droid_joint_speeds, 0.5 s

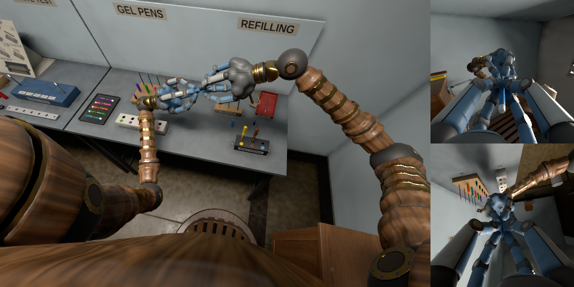R joints 39 59 -78 120 87 -55 -55, 559 148 322, -1 88 -47, -57 38 73, 14, tips 0 -17 179, 16 0 179, 0 16 179, -16 0 179. L joints 33 10 -11 95 127 -102 155, 560 203 292, -2 -87 50, 66 36 66, 6, tips 0 12 179, 13 0 179, 0 -14 179, -13 0 179. Torso joints 366. Camera 100 15 772, 47 10 -88, 22 -98 0

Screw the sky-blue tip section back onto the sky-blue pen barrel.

[0.06, 0.04, 0.01, 0.03, 0.08, -0.01, -0.02, 0.90, 0.000, 0.000, 0.000, 0.000, 0.000, 0.000, 0.000, 0.000, 0.000, 0.000, 0.000, 0.000, 0.00, 0.00, 0.00, 0.00, 0.00, 0.00, 0.00, 1.00, 0.000, 0.000, 0.000, 0.000, 0.000, 0.000, 0.000, 0.000, 0.000, 0.000, 0.000, 0.000, -0.002]
